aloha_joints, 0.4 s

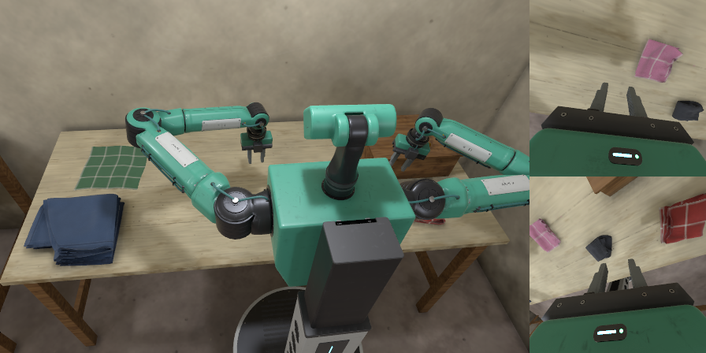R joints 128 91 -118 140 -78 88 -112, 348 -348 251, 4 17 -98, -30 -94 -18, 39. L joints 99 42 -102 120 -87 81 -100, 483 149 191, 0 0 -100, 5 -100 0, 36. Torso joints 629. Base. Camera -492 267 1169, 67 -11 -74, -12 -99 3
[1.736, 0.732, -1.785, 2.090, -1.514, 1.416, -1.752, 0.33, 2.239, 1.587, -2.051, 2.450, -1.360, 1.536, -1.956, 0.35, 0.629, 0.000, 0.000, 0.000]

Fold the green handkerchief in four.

[1.736, 0.731, -1.785, 2.089, -1.514, 1.415, -1.752, 0.33, 2.239, 1.587, -2.052, 2.450, -1.360, 1.537, -1.958, 0.35, 0.629, -0.011, 0.114, -0.003]
